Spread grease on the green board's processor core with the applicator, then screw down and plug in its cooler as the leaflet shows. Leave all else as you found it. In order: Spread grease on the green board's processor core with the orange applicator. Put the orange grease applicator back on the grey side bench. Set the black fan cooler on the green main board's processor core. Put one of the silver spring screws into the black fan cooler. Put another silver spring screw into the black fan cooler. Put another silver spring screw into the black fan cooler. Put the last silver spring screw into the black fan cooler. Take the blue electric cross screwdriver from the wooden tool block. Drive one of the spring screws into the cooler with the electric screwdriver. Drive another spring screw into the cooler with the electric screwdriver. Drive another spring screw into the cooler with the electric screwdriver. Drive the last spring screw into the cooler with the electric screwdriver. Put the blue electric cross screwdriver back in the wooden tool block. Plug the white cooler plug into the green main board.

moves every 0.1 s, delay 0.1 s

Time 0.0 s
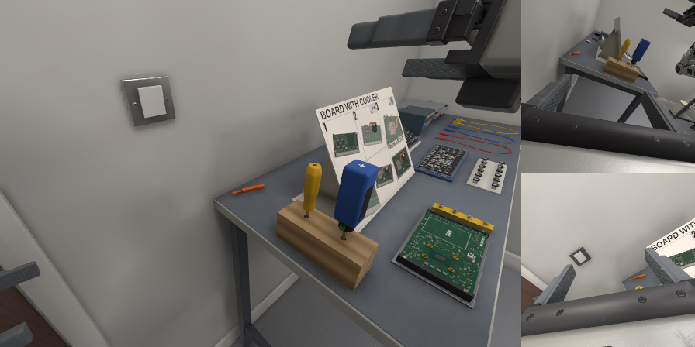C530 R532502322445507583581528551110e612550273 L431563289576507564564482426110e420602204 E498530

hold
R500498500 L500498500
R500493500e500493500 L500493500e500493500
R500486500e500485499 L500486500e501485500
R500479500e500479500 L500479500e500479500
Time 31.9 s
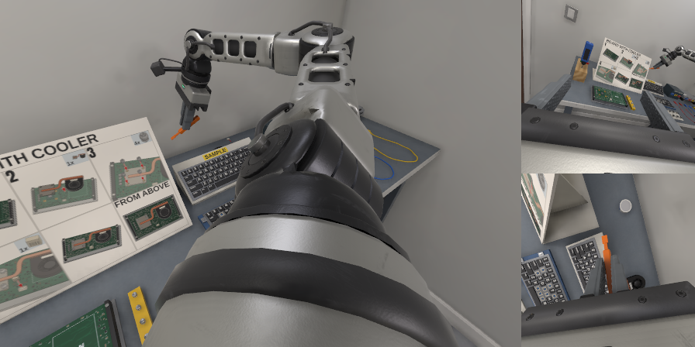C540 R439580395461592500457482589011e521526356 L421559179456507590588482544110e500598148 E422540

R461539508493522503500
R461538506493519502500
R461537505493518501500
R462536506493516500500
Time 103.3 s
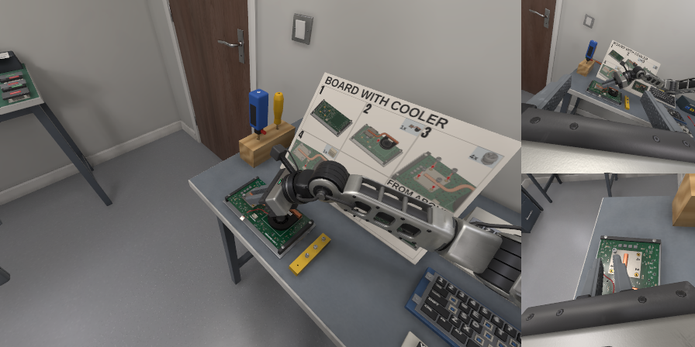C545 R495610337432564536547500588017e594578279 L423557282567507574574482435110e424596197 E490545

R537505460
R537504460e540474469
R537505460e538467470
R536505461e534463471
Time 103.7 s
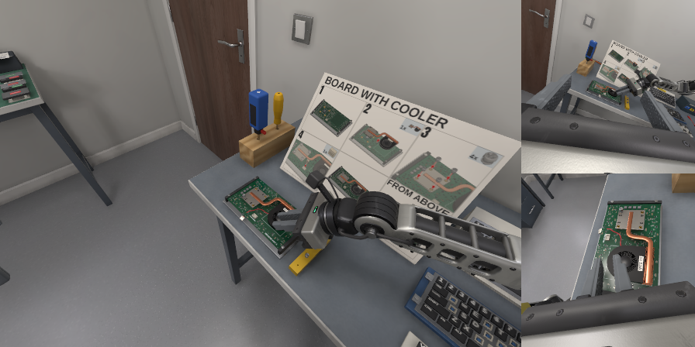C545 R511612319432564536547500588017e611567265 L423557282567507574574482435110e424596197 E490545

R532507465e528464475
R526509471e519470482
R514513483
R503515495
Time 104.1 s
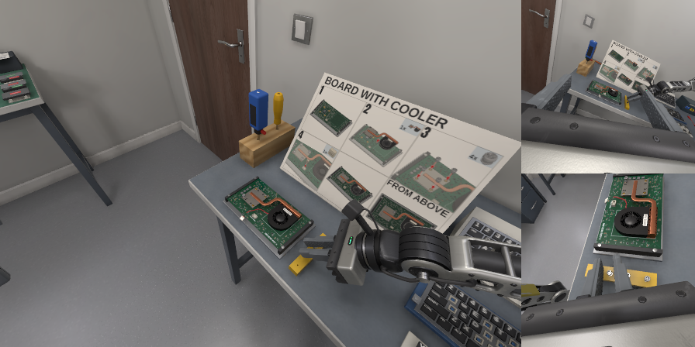C545 R522616308432564536547500588017e619556257 L423557282567507574574482435110e424596197 E490545

R499510500
R499504501
R500501500
hold
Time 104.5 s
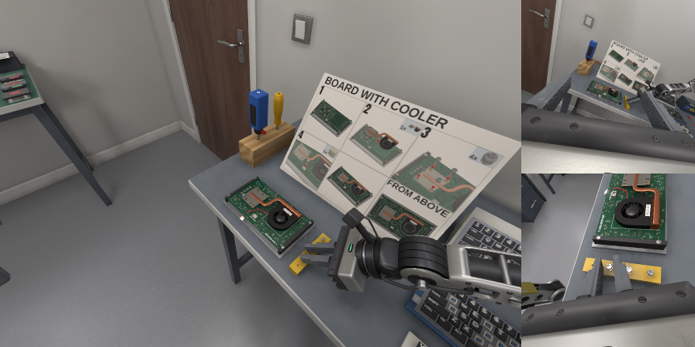C545 R521619308432564536547500589017e619558257 L423557282567507574574482435110e424596197 E490545

R500500500500500500483
hold
hold
hold
R500498500
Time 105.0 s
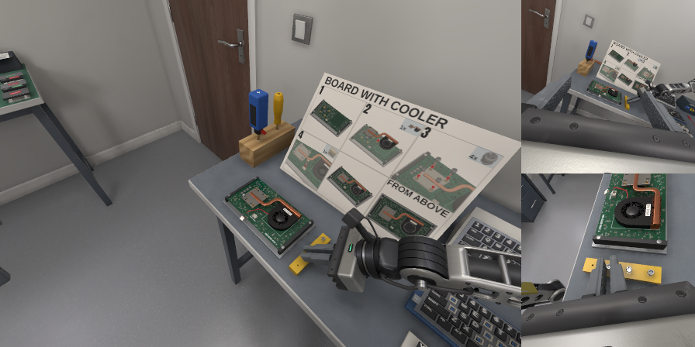C545 R521619307432564536547500589008e619558257 L423557282567507574574482435110e424596197 E490545

R500489500
R499480503
R496479516
R493483531
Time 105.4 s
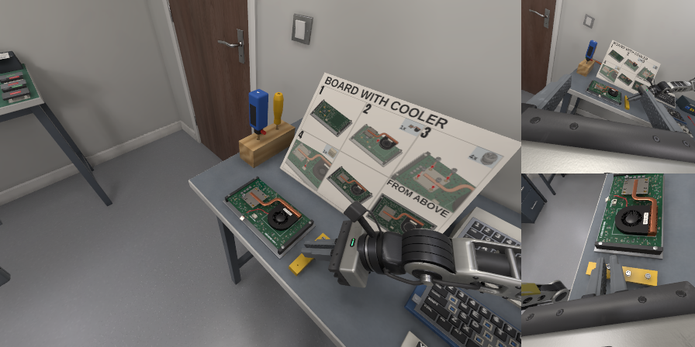C545 R521612310432564536547500588008e619555259 L423557282567507574574482435110e424596197 E490545

R490490542
R489495547
R488497549
R487498548
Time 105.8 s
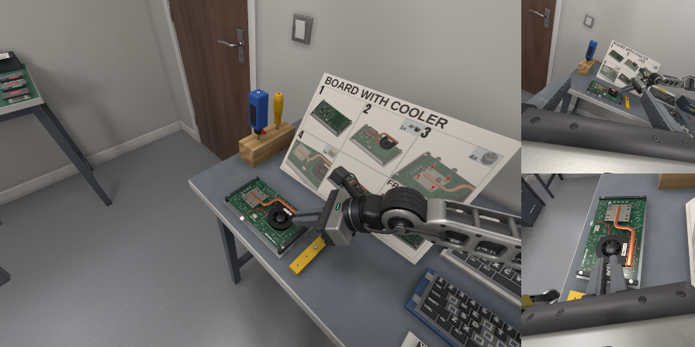C545 R516609329432564535546500589008e612563269 L423557282567507574574482435110e424596197 E490545

R483502542
R480505534
R481506523
R485505514
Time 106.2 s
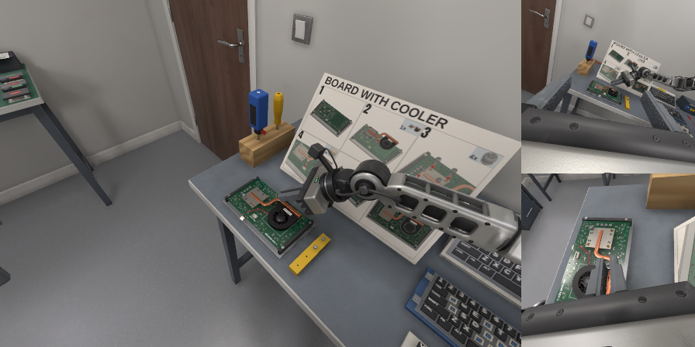C545 R508610344432564535546500589008e601570278 L423557282567507574574482435110e424596197 E490545

R492503506
hold
hold
R492501503
